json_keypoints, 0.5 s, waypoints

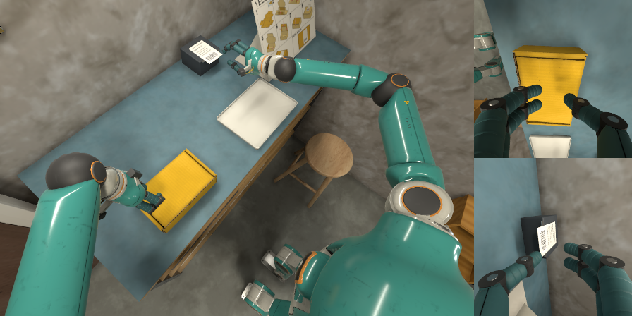R 753 -413 990, 93 -1 -37, 37 -1 93, 30, tips 0 -24 145, 12 23 147, -12 23 146. L 587 112 991, -3 -24 -97, 100 -5 -2, 30, tips 0 24 145, 12 -23 147, -12 -23 146. Base. Camera 363 128 1552, 19 -39 -90, -78 -62 11
{"right": {"points": [640.9, -412.5, 1033.9, 743.5, -413.0, 966.9, 761.6, -413.6, 1013.1], "thumb": [0.0, -24.0, 145.4], "index": [11.5, 22.9, 146.7], "middle": [-11.5, 22.6, 146.2]}, "left": {"points": [590.9, 140.7, 1107.9, 612.1, 111.1, 990.9, 562.6, 113.6, 991.8], "thumb": [0.0, 23.5, 145.3], "index": [11.5, -23.2, 146.5], "middle": [-11.5, -23.0, 146.5]}, "base": [0.0, 0.0, 0.000]}

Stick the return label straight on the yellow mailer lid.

{"right": {"points": [641.1, -412.9, 1033.5, 743.5, -413.4, 966.1, 761.9, -414.0, 1012.9], "thumb": [0.0, -24.8, 145.6], "index": [11.5, 22.9, 146.5], "middle": [-11.5, 22.9, 146.3]}, "left": {"points": [583.6, 157.1, 1107.8, 604.4, 127.6, 990.7, 555.2, 130.1, 991.7], "thumb": [0.0, 23.8, 145.4], "index": [11.5, -23.0, 146.1], "middle": [-11.5, -23.2, 147.0]}, "base": [8.0, -17.5, 0.000]}
